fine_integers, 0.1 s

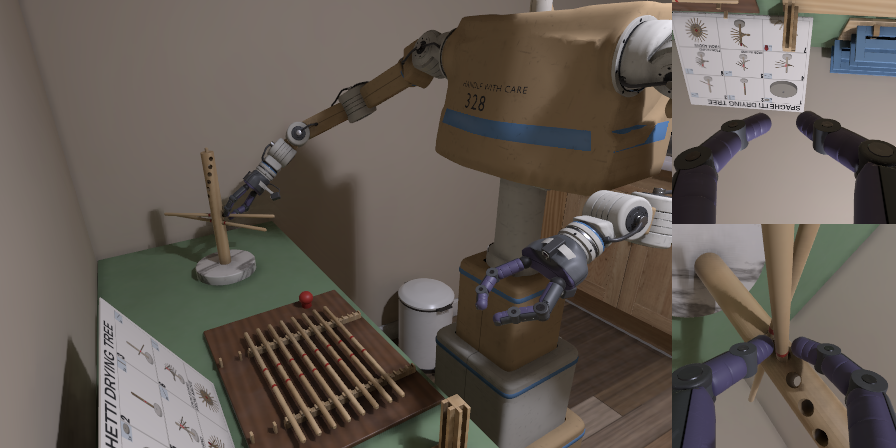R 514 -588 191, 77 1 -64, 50 61 61, 12, tips 0 -16 146, 0 13 146. L 359 255 284, 89 -11 -44, 7 99 -11, 18, tips 0 17 146, 0 -17 146. Base. Camera 792 621 654, -42 -82 -39, -88 48 -5
51383,-58791,19102,10167,20775,4895,1244,0,-1591,14582,0,1312,14634,35906,25509,28424,63,20322,-1577,1812,0,1745,14561,0,-1728,14650,0,0,0

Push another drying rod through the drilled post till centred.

51390,-58772,19107,10165,20775,4897,1951,0,-1791,14582,0,1774,14582,35922,25517,28416,58,20314,-1587,1851,0,1765,14566,0,-1768,14625,-1,3,0
